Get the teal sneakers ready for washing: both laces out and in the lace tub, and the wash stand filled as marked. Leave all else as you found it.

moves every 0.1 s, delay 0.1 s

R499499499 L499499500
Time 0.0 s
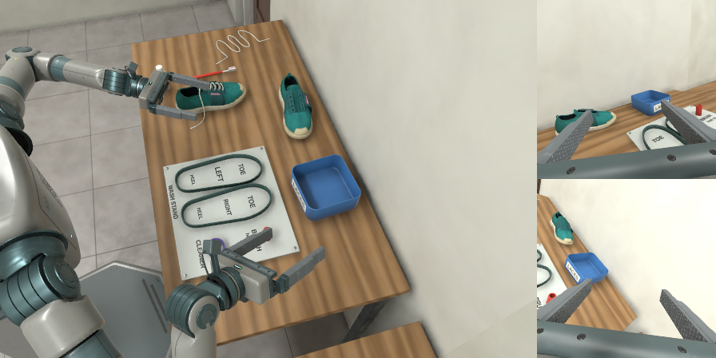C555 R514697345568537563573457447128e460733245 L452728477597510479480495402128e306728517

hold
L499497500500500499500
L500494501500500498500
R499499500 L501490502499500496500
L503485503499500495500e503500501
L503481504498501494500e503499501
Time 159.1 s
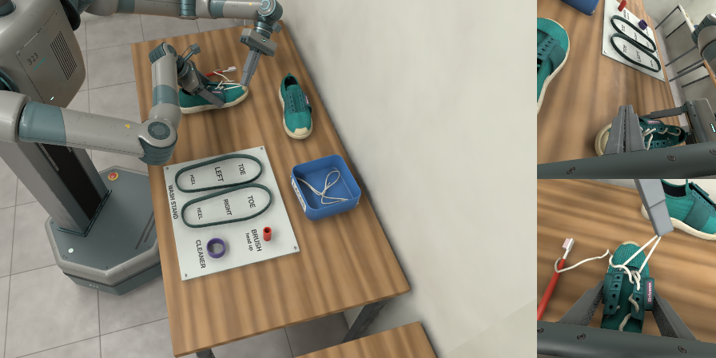C555 R457771526555581519532500405079e424717428 L480754521466561429430433475001e426728602

L507494499
L507494499
L507494499
L507494499
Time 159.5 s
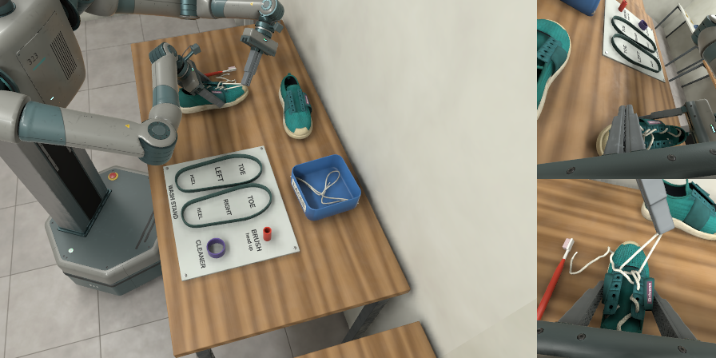C555 R457771526555581519532500405079e424717428 L481753521466561429430433475001e426728601

hold
L506495499
hold
L504496499499498499500
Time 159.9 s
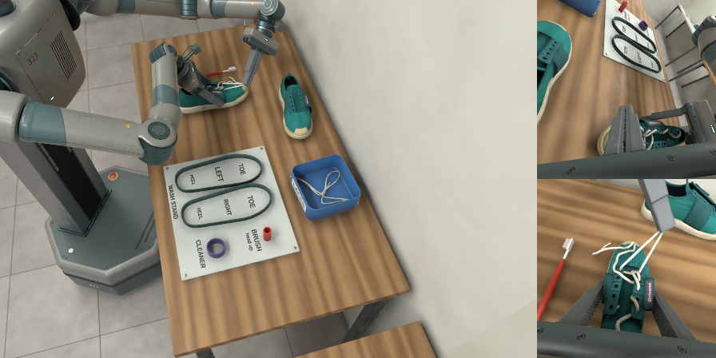C555 R457771526555581519532500405079e424717428 L482753521466561429430433475001e427728601

hold
hold
L503496499
hold
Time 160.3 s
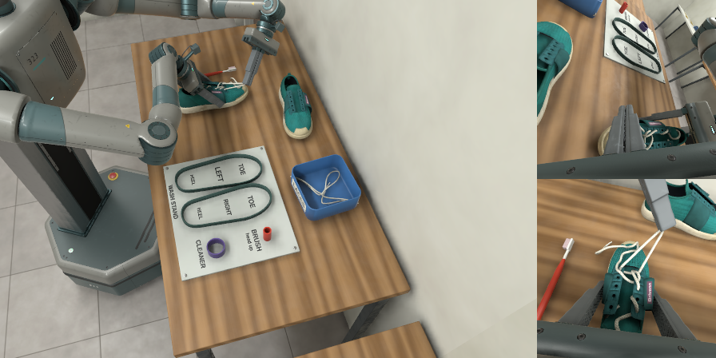C555 R457771526555581519532500405079e424717428 L482753521466561428431432475001e427728600

hold
hold
hold
hold
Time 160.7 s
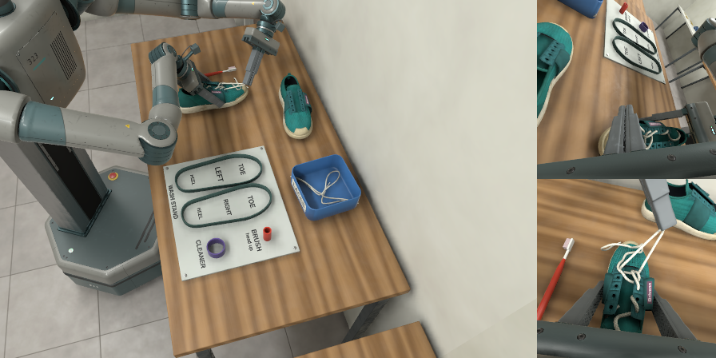C555 R456771526555581519532500405079e424717428 L483753521466561428431432475001e427728600

hold
hold
hold
hold
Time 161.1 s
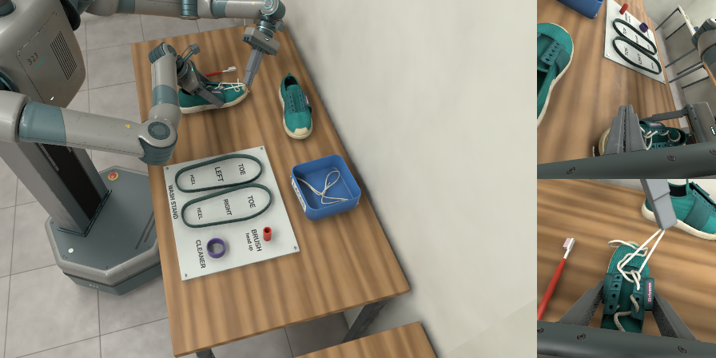C555 R456771526555581519533500405079e424717428 L483753521466561428431432475001e427728600

hold
L503496499500499498500
L505495498500499497500
L508495497501499496500
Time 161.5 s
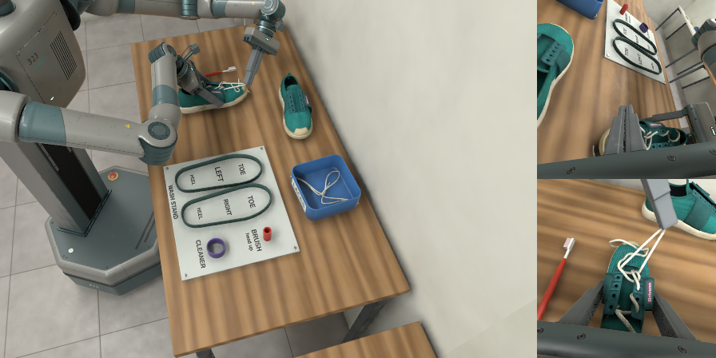C555 R456771526555581519533500405079e424717428 L483752521467561428430433475001e427728600

L509494497501499495500
L511493497501499495500
L511492497500499495500
L511492496500499495500
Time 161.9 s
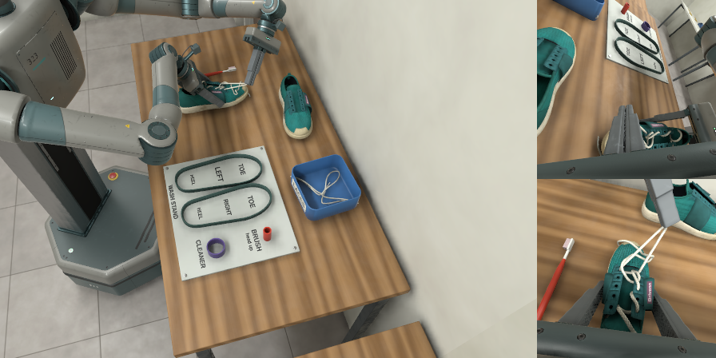C555 R457771526555581519532500405079e424717428 L484752521468563430428435474001e428727600

L511492496500498495500
L512492496500498494500
L512491497
L513491497500498494500
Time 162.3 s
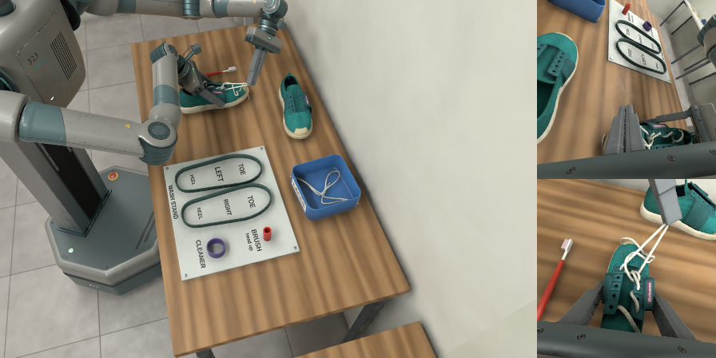C555 R457771525555581518532500405079e424717428 L486751520469565431426438474001e430726599

L513491497
hold
L509492498499497496500
hold
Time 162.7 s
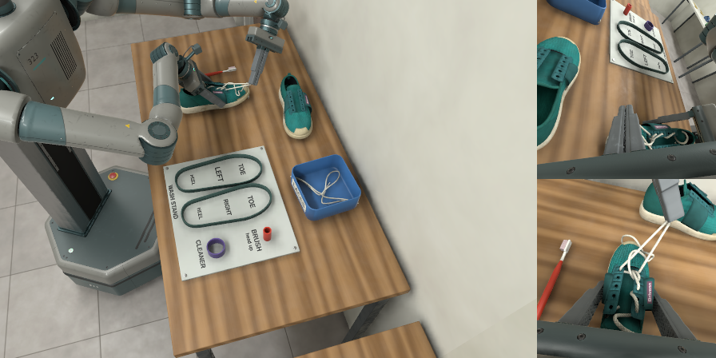C555 R458771525555581518532500405079e424717428 L488751520470566431425440474001e431725598

hold
hold
hold
L507494498499498497500
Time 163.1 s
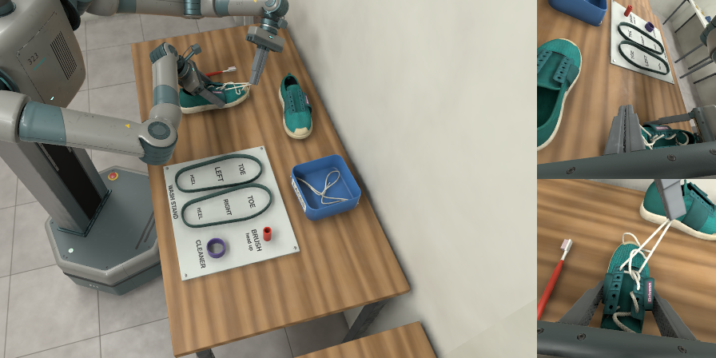C555 R457771525555581518532500405079e424717428 L488750519471567431424440474001e431725598

L508494498499498496500
L509493497
L510493497500498495500
L510492497500498495500
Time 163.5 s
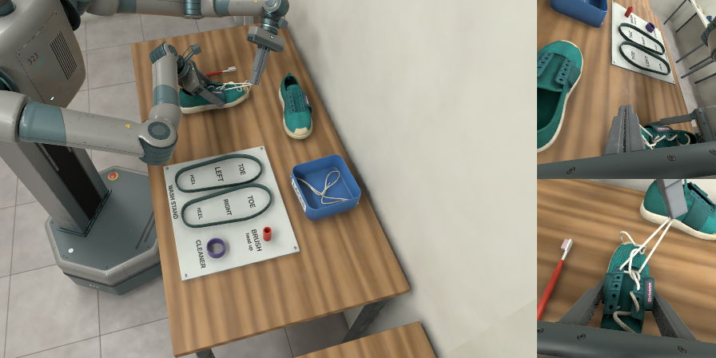C555 R457771525555581518532500405079e424717428 L489750519472567431424441473001e431725598

L510492498
L510491498499498495500
L510492498
L510492497499498495500
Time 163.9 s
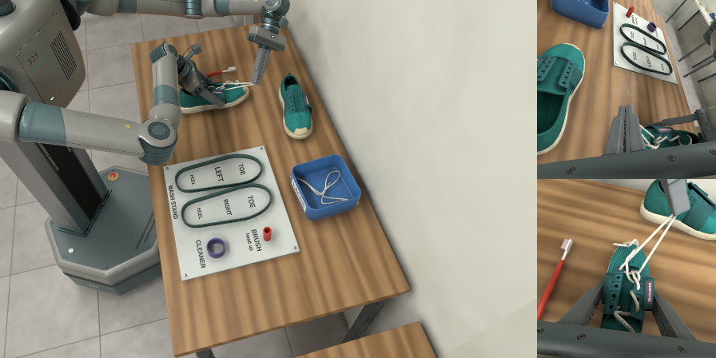C555 R457771525555581519532500405079e424717428 L490750519474568432422443473001e432724597

L510493497
L510492497500498495500
hold
L508492498
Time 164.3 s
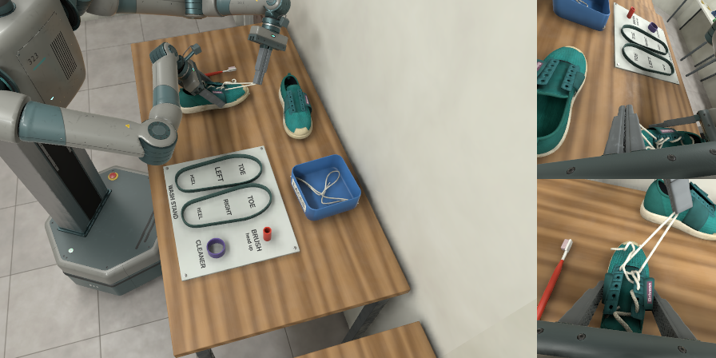C555 R457771525555581519532500405079e424717428 L492749518475569433421445473001e433724596

hold
hold
hold
hold
hold
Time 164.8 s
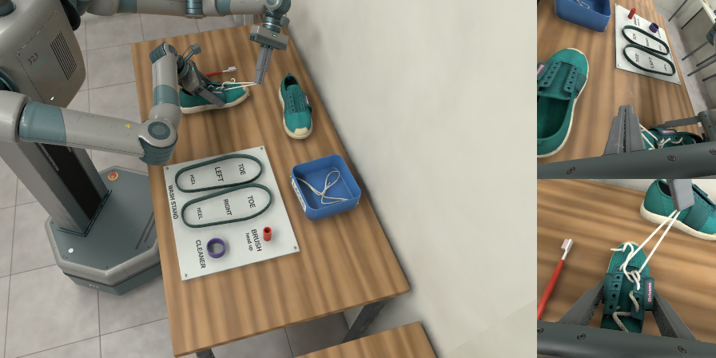C555 R457771526555581519532500405079e424717428 L493749518476570433421446473001e433723596

L506494498499498497500
L507494498499498496500
L508494498
L508493498500498496500
L509493497500498496500
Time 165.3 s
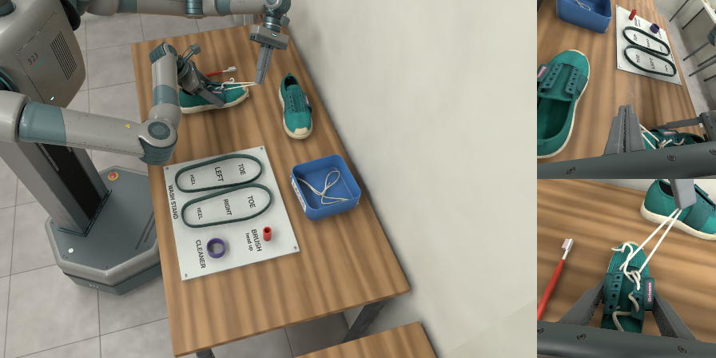C555 R457771526555581519532500405079e424717428 L493748518477570432420447472001e433723596

L509493497500498495500
L509493497
L509492497499498495500
L509492497
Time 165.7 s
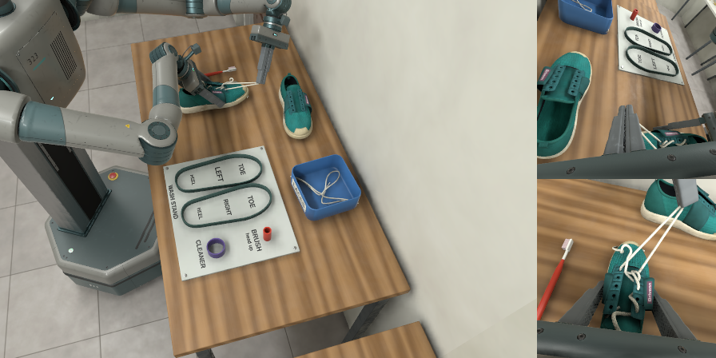C555 R457771526555581519532500405079e424717428 L495748518478571433419449472001e434723596

L509492497500498495500
L509493497
L509493497
L508493498499498496500
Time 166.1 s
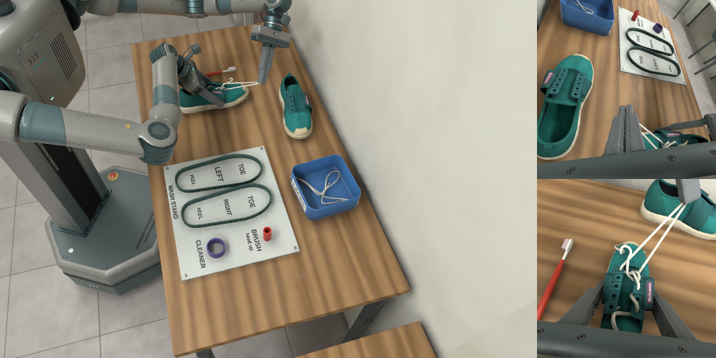C555 R457771526555581519532500405079e424717428 L496747517480572434418451471001e435722595

hold
hold
hold
hold
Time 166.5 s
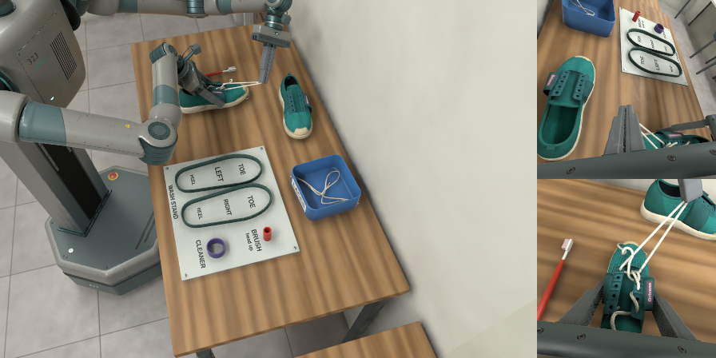C555 R457771526555581519532500405079e424717428 L497747517481572434417452471001e435722595

hold
L506495498
L508494497500498496500
L510493496500499495500
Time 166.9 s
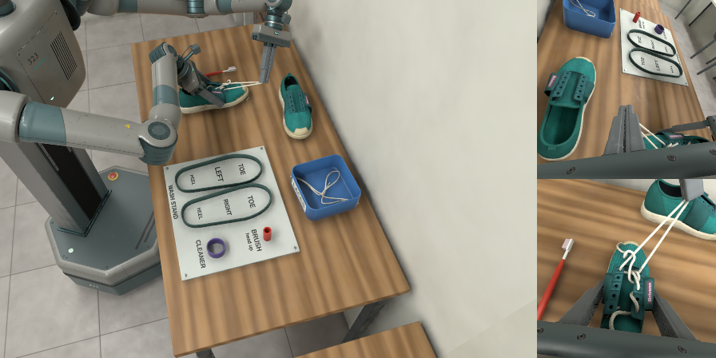C555 R457771526555581519532500405079e424717428 L497747517481572434417452471001e435722595

L511492496501498494500
L511491496500498494500
L512491496500498494500
L512491495500498494500
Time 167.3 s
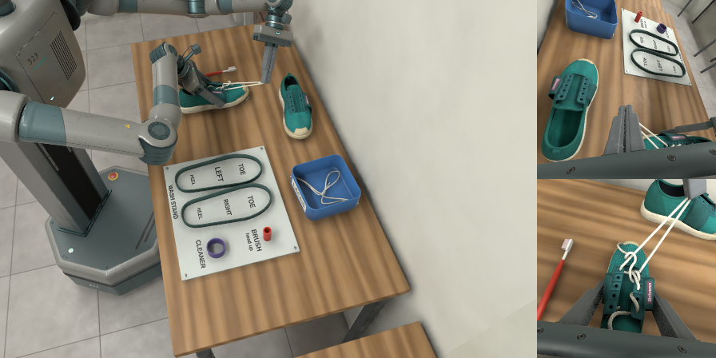C555 R457771526555581519532500405079e424717428 L499746516483574435416455470001e436721594

L512490494
L512490494500497495500
L512489494500496495500
L513489494500496494500
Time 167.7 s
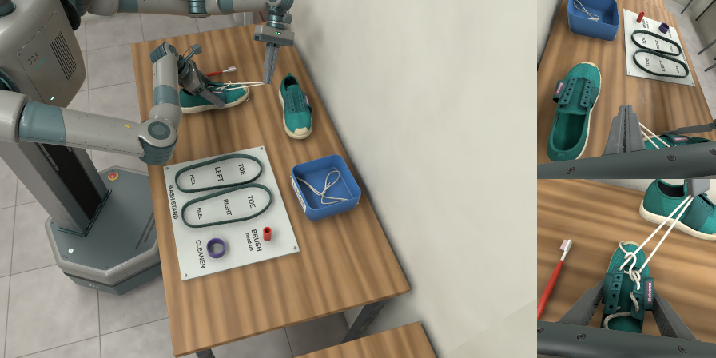C555 R458771525555581518531500405079e424717428 L500746515485575436415457470001e437720593

L513489493
hold
hold
hold
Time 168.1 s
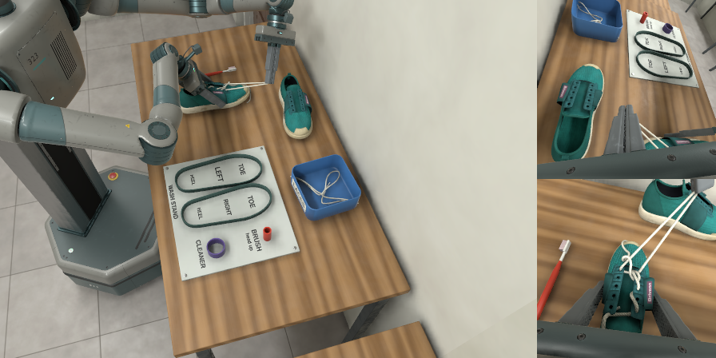C555 R458771525555581518531500405079e424717428 L502745514487577437415459468001e438720592

hold
hold
hold
L507493497499497496500
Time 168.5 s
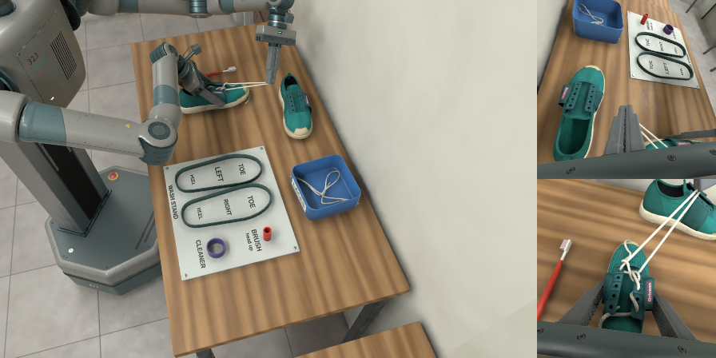C555 R457771525555581518531500405079e424717428 L503744514488577437414460468001e439719592

L507492496
L508492496499497496500
L508492495499498495500
L508492495
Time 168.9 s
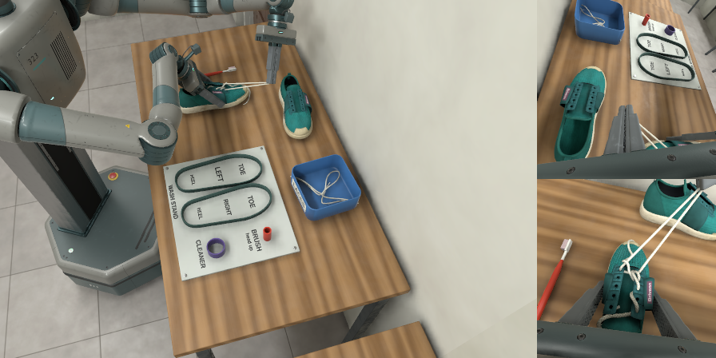C555 R457771525555581518532500405079e424717428 L503744513489577437414460467001e439719592

L508492495499498495500
L509491495499497496500
L509491495500497496500
L509491495
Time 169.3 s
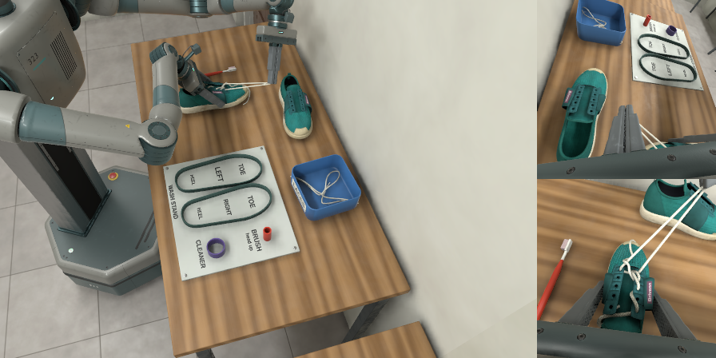C555 R457771525555581518532500405079e424717428 L504743512490577437414462466001e439719591

L509491495499497495500
L509492495499497495500
L509491495
hold
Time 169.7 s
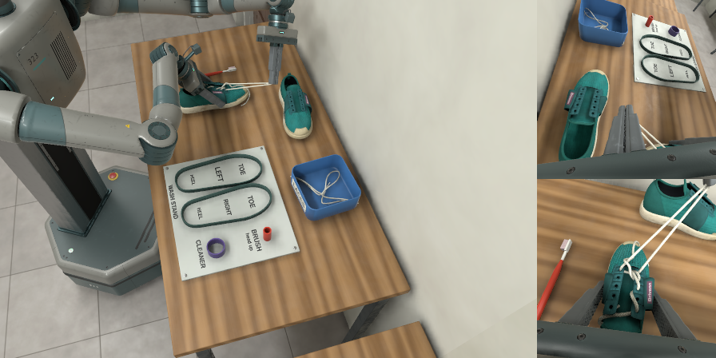C555 R457771525555581518532500405079e424717428 L505743511492578438414463465001e440718590

hold
hold
hold
hold
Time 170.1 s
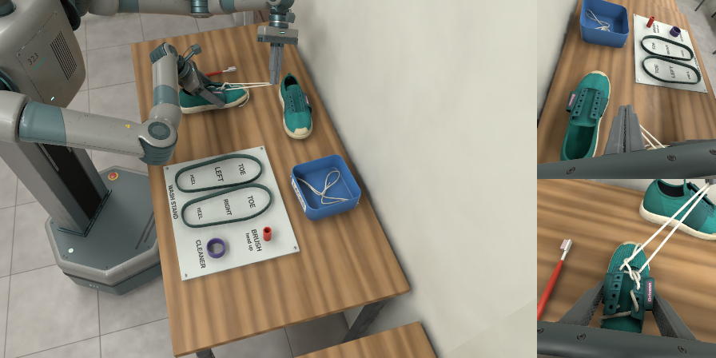C555 R457771525555581518531500405079e424717428 L506742511493579439414464464001e440718590

hold
L506493497499498496500
L507493496
L508492495499497496500
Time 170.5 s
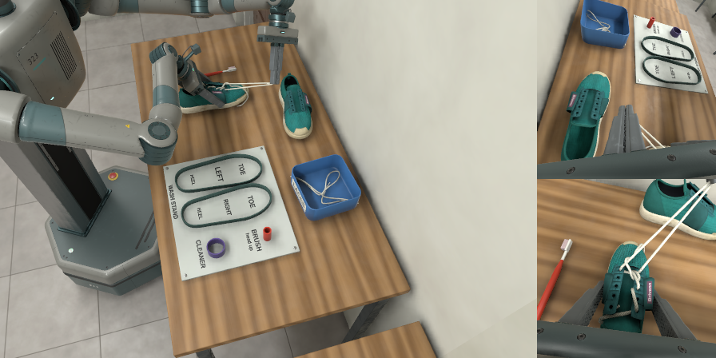C555 R457771525555581518531500405079e424717428 L506742511493579438414464464001e440718590

L509491495499497496500
L509491494499497495500
L510491494
L510491494499497495500
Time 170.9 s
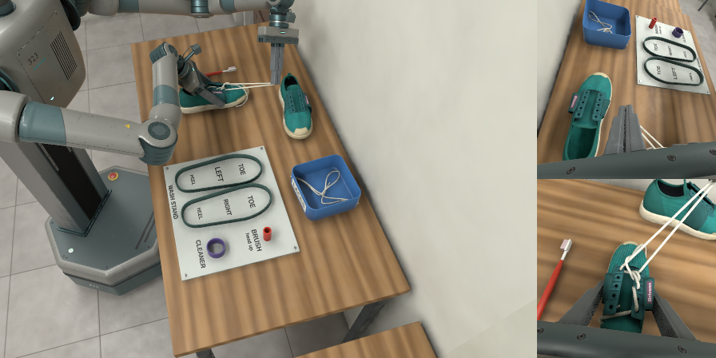C555 R457771525555581518531500405079e424717428 L507742510495579439414466463001e441718589

L510490494499497495500
L510490494
L510490494499498495500
L510491494499498495500
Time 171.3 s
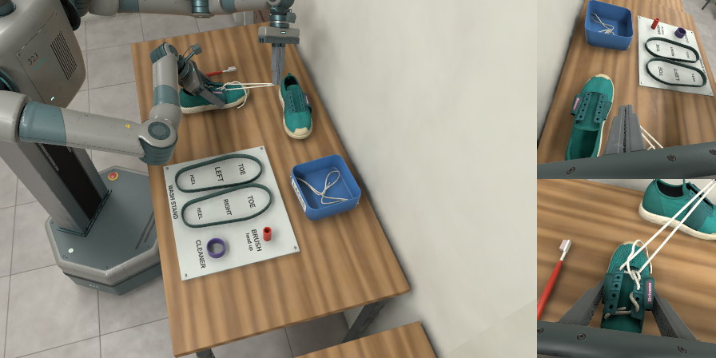C555 R458771525555581518531500405079e424717428 L508741509496580440414467462001e441717588

L509491494499497495500
L508491495
hold
hold
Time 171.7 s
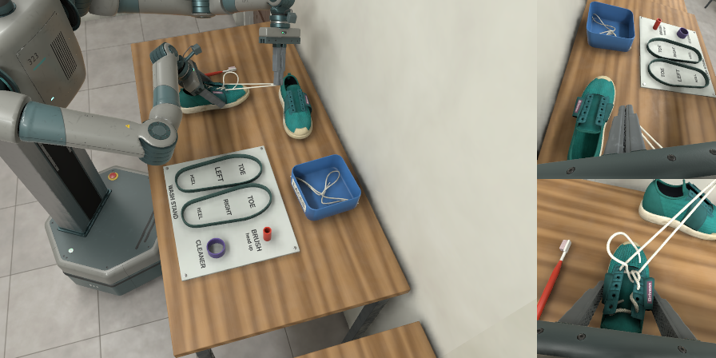C555 R458771525556581518531500405079e424717428 L509741508498580441414469461001e442717588

hold
hold
hold
L506493497
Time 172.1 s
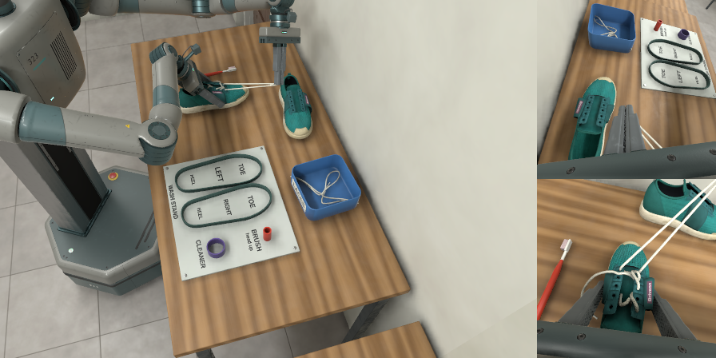C555 R457771525556581518531500405079e424717428 L510740508499580440414469460001e442717588

L506493496499498496500
L507493496
L507493495
L508492495499498496500
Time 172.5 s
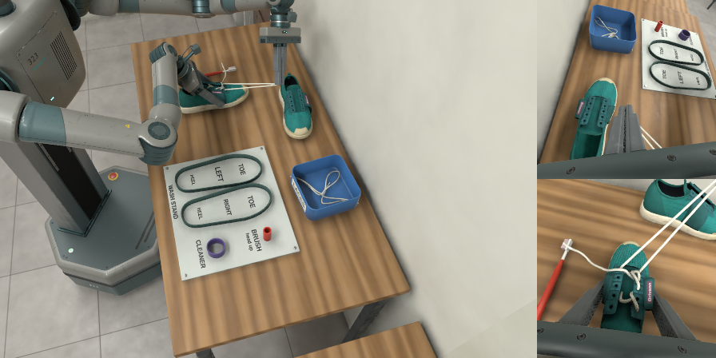C555 R457771525555581518532500405079e424717428 L510740507500580441413470460001e442717587

L508492495
L508492495500498496500
L508491495
L508491495499498495500
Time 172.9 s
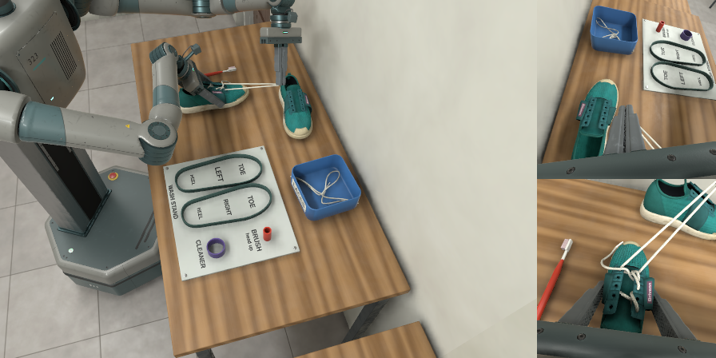C555 R457771525555581518532500405079e424717428 L511739507500581441413471459001e443716587

L508491495499497495500
L508492495
L508492495
L508492495499498496500
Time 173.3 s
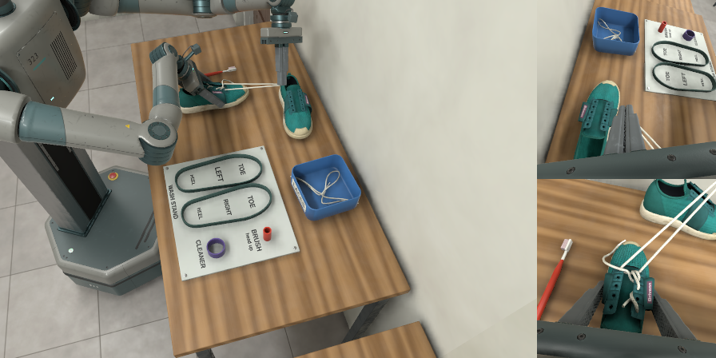C555 R457771525555581518532500405079e424717428 L512739506502582442413473458001e444716586

hold
hold
hold
hold
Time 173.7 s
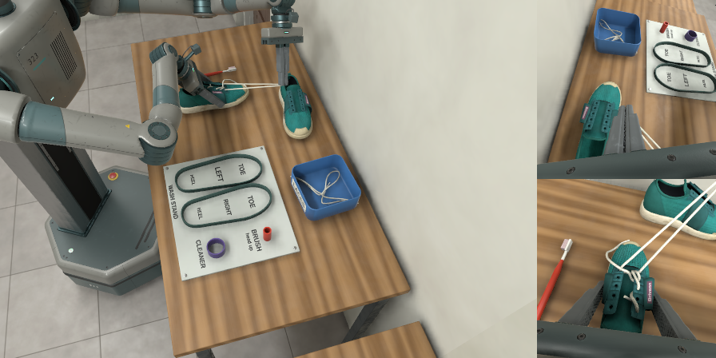C555 R457771525555581518532500405079e424717428 L513738505503582443413474457001e444715585

hold
L504494497
L505494496499498496500
L506493496
L507493495
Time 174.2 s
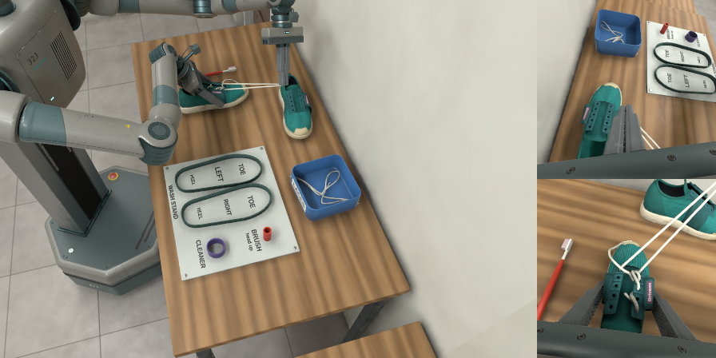C555 R457771525555581519532500405079e424717428 L514738505504582443413474457001e444715585

L507492495499498496500
L507492494
L507492494499498496500
L507492494499498496500
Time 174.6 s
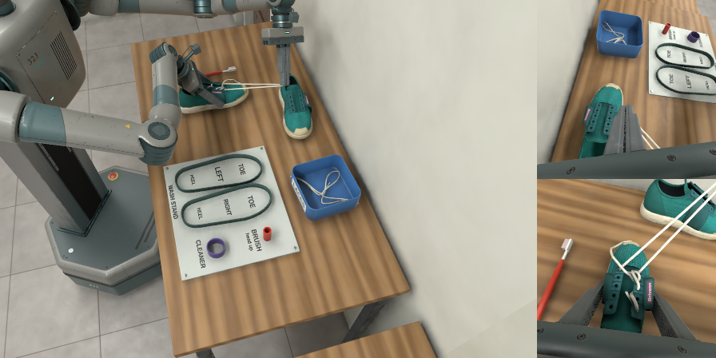C555 R457771525555581519532500405079e424717428 L515738504505582443414475456001e445715585

L508492494499498496500
L508492494499498495500
L508491494
L508491495499498495500
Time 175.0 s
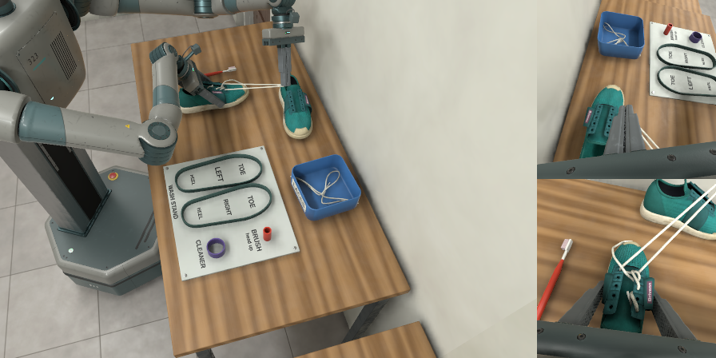C555 R457771525555581519532500405079e424717428 L515737503506583444414477456001e445714584

hold
hold
hold
hold
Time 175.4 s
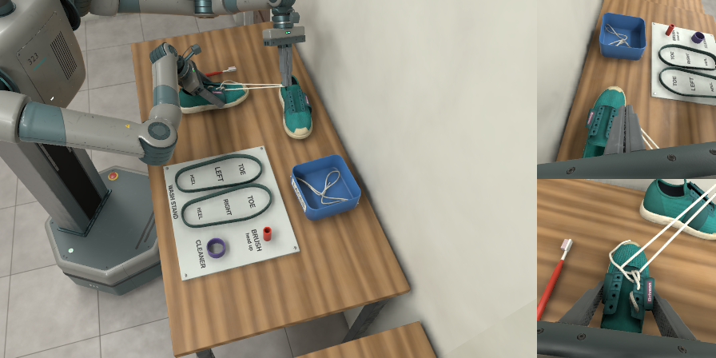C555 R457771525555581518532500405079e424717428 L516736503508583445413478455001e446714583

hold
hold
L504493496499498497500
L505493495e501503494
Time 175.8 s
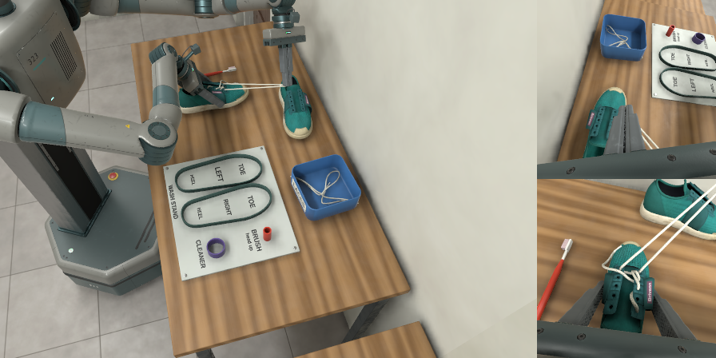C555 R457771525556581519532500405079e424717428 L517736502509583444413478455001e446714583

L505492493499497497500
L506491493
L507491493499497496500
L507491493
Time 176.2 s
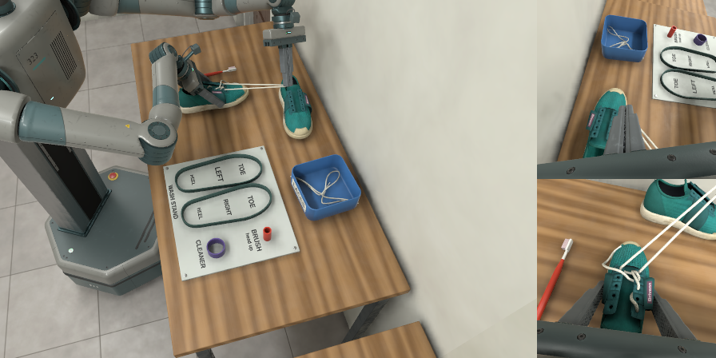C555 R457771525555581519532500405079e424717428 L517736502510583445414479453001e446714582

L507491492499498496500
L507490492499498496500
L507490493499497496500
L508490493
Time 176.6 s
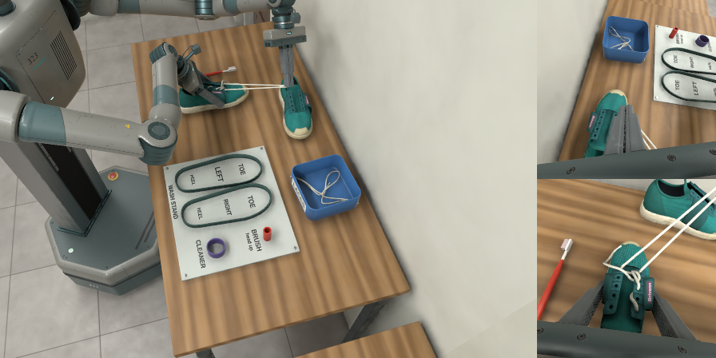C555 R457771525555581518532500405079e424717428 L518735500511583446415480452001e447714581

L508490493499497495500
L508490493
hold
L506491495
